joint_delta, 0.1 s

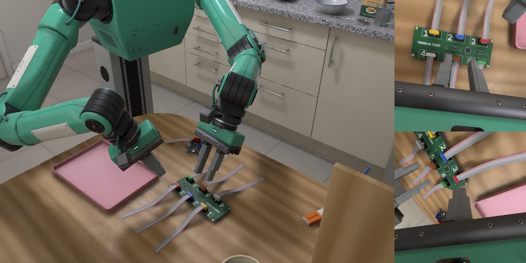R joints 31 51 -17 103 -101 92 49, 586 -351 926, 19 45 -87, -33 -81 -49, 0. L joints 64 -16 -55 52 -119 79 -37, 648 -264 908, 0 -50 -87, -100 1 0, 27. Torso joints 618. Camera 1171 -743 1502, -62 55 -56, 67 74 -2

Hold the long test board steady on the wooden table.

R495499500498499494495501 L498498499493500494496500
